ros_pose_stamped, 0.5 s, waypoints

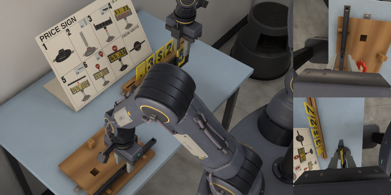R 449 -100 218, 0 0 -100, -100 0 0, 26. L 359 283 67, 0 0 -100, 100 0 0, 34. Base. Camera -99 715 1086, 43 -50 -75, -76 -65 0
right_pose: {position: {x: 0.4492, y: -0.1004, z: 0.2183}, orientation: {x: 0.708, y: -0.706, z: -0.001, w: 0.001}}
right_gripper: {position: 0.0257}
left_pose: {position: {x: 0.3593, y: 0.2831, z: 0.0668}, orientation: {x: 0.706, y: 0.708, z: 0.000, w: 0.002}}
left_gripper: {position: 0.0345}
base: {forward: 0.0000, left: 0.0000, turn_left: 0.000}

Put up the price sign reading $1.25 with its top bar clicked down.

right_pose: {position: {x: 0.4562, y: -0.1037, z: 0.2560}, orientation: {x: 0.708, y: -0.706, z: 0.000, w: 0.001}}
left_pose: {position: {x: 0.3591, y: 0.2830, z: 0.0668}, orientation: {x: 0.706, y: 0.708, z: 0.000, w: 0.001}}
base: {forward: 0.0000, left: 0.0001, turn_left: 0.000}
